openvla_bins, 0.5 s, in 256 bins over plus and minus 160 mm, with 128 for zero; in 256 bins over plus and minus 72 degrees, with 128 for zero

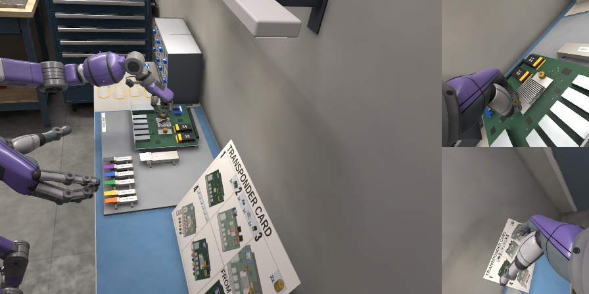R -240 16 589, 68 -13 72, 53 76 -37, 96, tips 15 -12 123, 21 106 124, 4 106 125, -13 107 122. L -226 -122 1356, -12 78 62, -99 -13 -2, 1, tips 14 -35 124, 17 -58 125, 6 -44 69, -10 -40 61. Base. Camera 815, 11 -78 -61

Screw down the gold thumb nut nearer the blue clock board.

128 128 128 128 128 128 255 128 128 128 128 128 128 128 128 128 128 128 128 128 128 128 123 167 159 0 126 146 137 124 110 137 128 128 124 128 127 125 128 128 128
